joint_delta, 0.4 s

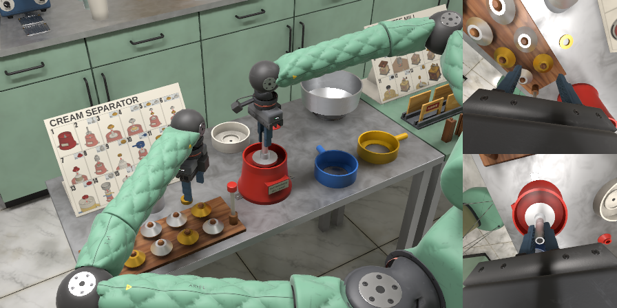R joints 118 18 -106 99 -65 80 -18, 713 97 180, -1 0 -100, 100 5 -1, 17. L joints 94 63 -83 114 -85 99 93, 691 341 120, 0 0 -100, 66 -76 0, 71. Torso joints 462. Base. Camera -320 736 1046, 71 -36 -60, -48 -88 -3

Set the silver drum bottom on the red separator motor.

R500500500500500501500523 B500500500
